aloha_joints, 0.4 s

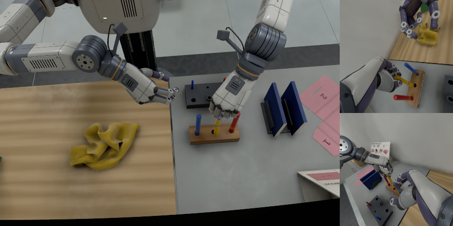R joints 97 23 -81 103 -98 42 -97, 485 158 225, -30 70 -64, 92 40 0, 33, tips 15 23 124, 24 71 125, 7 71 125, -10 40 66, -22 39 59. L joints -27 126 25 100 140 -42 -32, 550 297 176, 5 -3 -100, -71 70 -6, 7, tips 16 -35 125, 24 -58 126, 6 -56 124, -10 -42 58, -22 -41 53. Torso joints 619. Base. Camera 901 167 868, -46 -1 -89, 5 100 -4
[-0.466, 2.198, 0.437, 1.748, 2.446, -0.734, -0.560, 0.07, 0.016, -0.035, 0.125, 0.024, -0.058, 0.126, 0.006, -0.056, 0.124, -0.010, -0.042, 0.058, -0.022, -0.041, 0.053, 1.694, 0.395, -1.417, 1.804, -1.708, 0.741, -1.700, 0.34, 0.015, 0.023, 0.124, 0.024, 0.071, 0.125, 0.007, 0.071, 0.125, -0.010, 0.040, 0.066, -0.022, 0.039, 0.059, 0.619, 0.000, 0.000, 0.000]

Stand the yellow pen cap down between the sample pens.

[-0.505, 2.211, 0.468, 1.701, 2.493, -0.792, -0.567, 0.00, 0.017, -0.042, 0.123, 0.022, -0.053, 0.124, 0.006, -0.054, 0.123, -0.010, -0.042, 0.058, -0.021, -0.041, 0.053, 1.694, 0.396, -1.417, 1.805, -1.708, 0.741, -1.699, 0.34, 0.015, 0.023, 0.124, 0.024, 0.070, 0.125, 0.007, 0.071, 0.125, -0.010, 0.040, 0.066, -0.021, 0.039, 0.059, 0.619, 0.000, 0.000, 0.000]
